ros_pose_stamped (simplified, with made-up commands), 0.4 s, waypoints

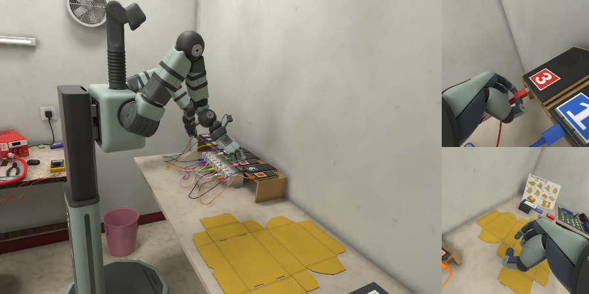R 400 -362 237, 49 -3 -87, -6 -100 0, 14, tips 14 21 90, 14 58 92, 5 37 63, -8 34 55. L 581 284 103, 46 -6 -88, -12 -99 1, 1, tips 15 -29 91, 16 -47 92, 5 -37 53, -8 -36 47. Base. Camera -250 -1153 647, 54 77 -33, 83 -55 8
right_pose: {position: {x: 0.3999, y: -0.3617, z: 0.2370}, orientation: {x: 0.967, y: -0.027, z: 0.254, w: 0.007}}
right_gripper: {position: 0.0141}
right_thumb: {thumb_x: 0.0145, thumb_y: 0.0207, thumb_z: 0.0905}
right_index: {index_x: 0.0143, index_y: 0.0579, index_z: 0.0918}
right_middle: {middle_x: 0.0055, middle_y: 0.0370, middle_z: 0.0627}
right_ring: {ring_x: -0.0084, ring_y: 0.0339, ring_z: 0.0554}
left_pose: {position: {x: 0.5810, y: 0.2841, z: 0.1027}, orientation: {x: 0.969, y: -0.056, z: 0.240, w: 0.017}}
left_gripper: {position: 0.0008}
left_thumb: {thumb_x: 0.0146, thumb_y: -0.0289, thumb_z: 0.0907}
left_index: {index_x: 0.0158, index_y: -0.0472, index_z: 0.0920}
left_middle: {middle_x: 0.0055, middle_y: -0.0373, middle_z: 0.0527}
left_ring: {ring_x: -0.0083, ring_y: -0.0357, ring_z: 0.0472}
base: {forward: 0.0000, left: 0.0000, turn_left: 0.000}

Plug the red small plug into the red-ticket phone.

right_pose: {position: {x: 0.4000, y: -0.3616, z: 0.2369}, orientation: {x: 0.966, y: -0.027, z: 0.256, w: 0.009}}
right_gripper: {position: 0.0143}
right_thumb: {thumb_x: 0.0145, thumb_y: 0.0205, thumb_z: 0.0905}
right_index: {index_x: 0.0143, index_y: 0.0580, index_z: 0.0918}
right_middle: {middle_x: 0.0055, middle_y: 0.0369, middle_z: 0.0628}
right_ring: {ring_x: -0.0076, ring_y: 0.0339, ring_z: 0.0554}
left_pose: {position: {x: 0.5794, y: 0.2847, z: 0.1029}, orientation: {x: 0.969, y: -0.056, z: 0.240, w: 0.016}}
left_gripper: {position: 0.0000}
left_thumb: {thumb_x: 0.0168, thumb_y: -0.0458, thumb_z: 0.0810}
left_index: {index_x: 0.0186, index_y: -0.0314, index_z: 0.0813}
left_middle: {middle_x: 0.0055, middle_y: -0.0373, middle_z: 0.0526}
left_ring: {ring_x: -0.0083, ring_y: -0.0348, ring_z: 0.0481}
base: {forward: -0.0001, left: 0.0000, turn_left: 0.000}
